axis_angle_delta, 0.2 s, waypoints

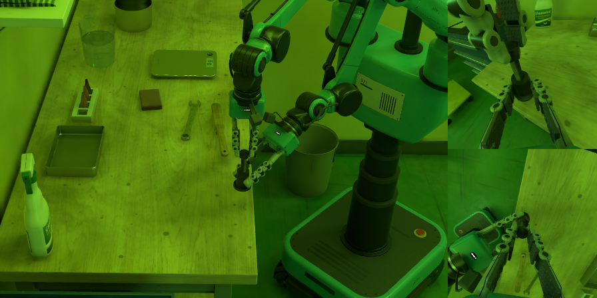R 753 20 184, -1 0 -100, 72 -69 0, 23. L 745 21 92, 86 -10 -50, -11 -99 0, 30. Camera 1819 966 1275, -57 -55 -61, -70 71 2

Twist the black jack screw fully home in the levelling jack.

right position: -0.1 0.0 0.1; rotation: 0.00 0.00 -1.00 17.8; gripper: 1.9
left position: 0.0 0.0 0.1; rotation: 0.49 0.86 -0.13 0.5; gripper: 2.0
